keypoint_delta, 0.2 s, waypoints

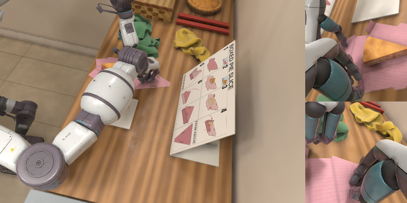R 54 836 696, -5 100 3, 74 2 68, 6, tips 22 45 152, 30 71 154, 6 71 153. L -36 798 830, -1 98 21, -46 -19 87, 13, tips 21 -42 153, 30 -75 155, 6 -75 154. Camera 857, 9 82 56, 99 -10 0

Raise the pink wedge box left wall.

R501511501495500496502500502t500501500i500500501m500501501 L463495539532514430525495436t500500501i499501500m499501500
